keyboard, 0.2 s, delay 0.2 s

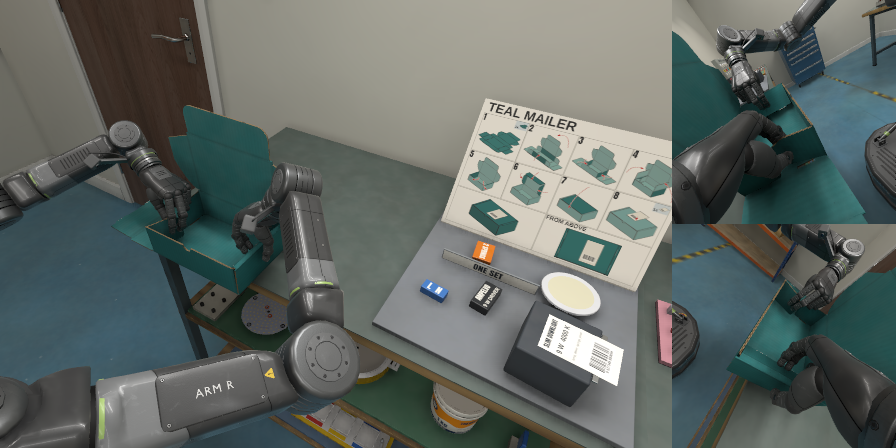R -151 587 602, 1 100 -2, -84 2 55, 36, tips 15 22 124, 24 72 125, 6 74 126, -10 40 66, -22 39 60. L -354 603 693, 15 93 -34, -82 31 49, 0, tips 17 -43 123, 25 -54 126, 7 -57 127, -10 -43 56, -22 -42 51. Base. Camera 1441, 2 65 76, 100 -3 0

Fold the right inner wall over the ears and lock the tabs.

R> a1 f1 w1 k2 l4 x1
